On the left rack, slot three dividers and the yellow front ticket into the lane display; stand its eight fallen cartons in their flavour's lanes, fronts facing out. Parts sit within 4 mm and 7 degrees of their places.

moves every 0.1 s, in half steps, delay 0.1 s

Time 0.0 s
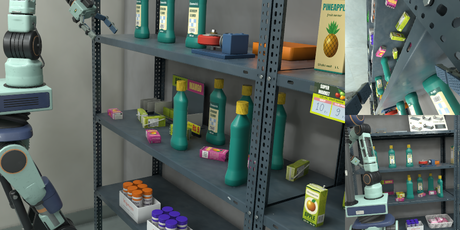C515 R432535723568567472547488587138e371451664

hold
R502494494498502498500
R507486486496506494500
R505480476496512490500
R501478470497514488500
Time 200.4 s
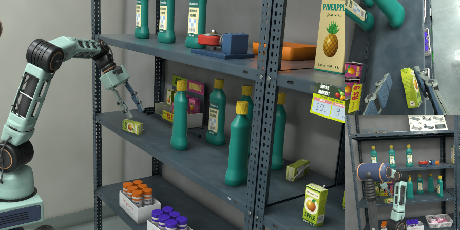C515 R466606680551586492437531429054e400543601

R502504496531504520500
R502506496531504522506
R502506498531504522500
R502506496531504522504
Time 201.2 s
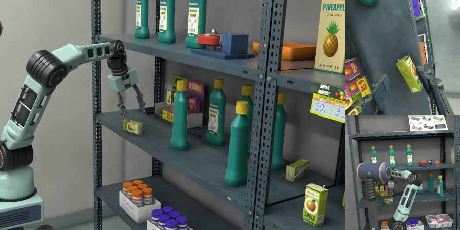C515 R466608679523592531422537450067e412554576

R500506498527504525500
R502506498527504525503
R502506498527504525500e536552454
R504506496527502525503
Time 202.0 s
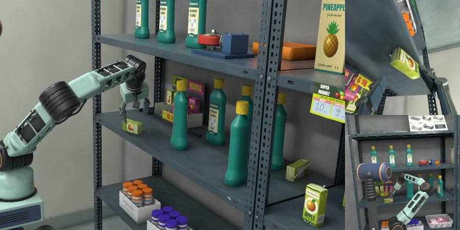C515 R468609678490575566408518466078e427575560

R512492505515496529500e546552502
R510490504511496525500
R508494502507496518500
R506496502506498510500
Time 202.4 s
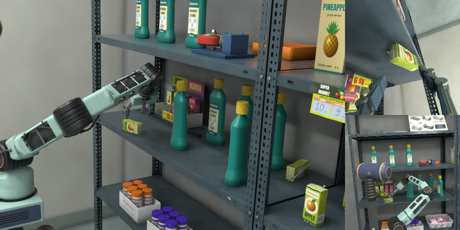C515 R470607679474565572407503464078e435584561

hold
R500498500500500502500
hold
R500500500500500500500
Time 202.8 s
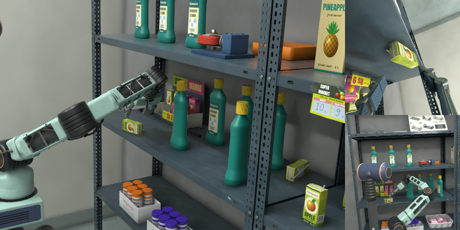C515 R470607679473564572407501463078e436585562

R500504500
R498518502498498498500
R496536502494498498500
R492550504490498496500
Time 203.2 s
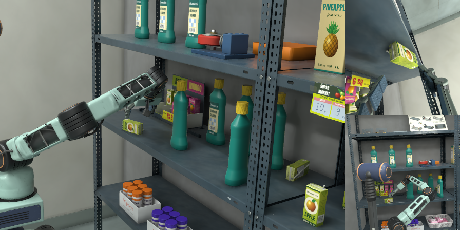C515 R470611679473565571407502463078e436585562

R492556506490498496500e504504502
R492548506492496496500
R494534502492496498500
R496516502
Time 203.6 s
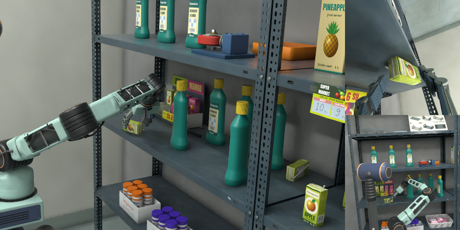C515 R468620680473570566408502460078e437585563

hold
hold
R500500500500500500460
R500500500500500500460
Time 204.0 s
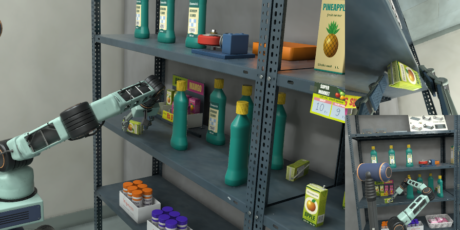C515 R468622680473571565408502460077e437585563

R500500500500500500460
R500500500500500500462
hold
hold
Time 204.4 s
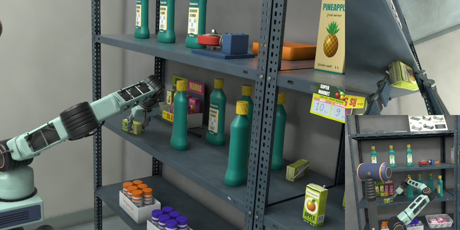C515 R468622680473571565408502460039e437585563

hold
hold
hold
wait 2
R500490500498502498500
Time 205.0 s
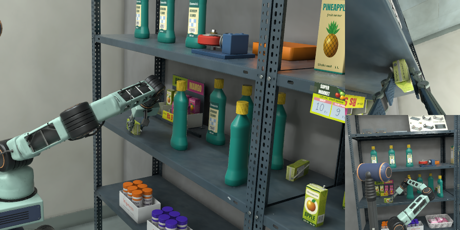C515 R468622680473571565408502460033e437585563

R500478502498502494500
R500470502497502486500
R500472502495502480500
R500474504493504474500e468460500
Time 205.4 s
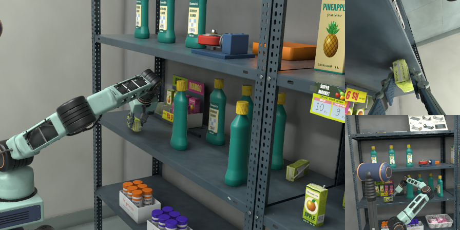C515 R468616681483576563408511461033e433579564

R502478506492504468500e464456502
R504480508490502465500
R506484506488502467500
R508486508486502467500
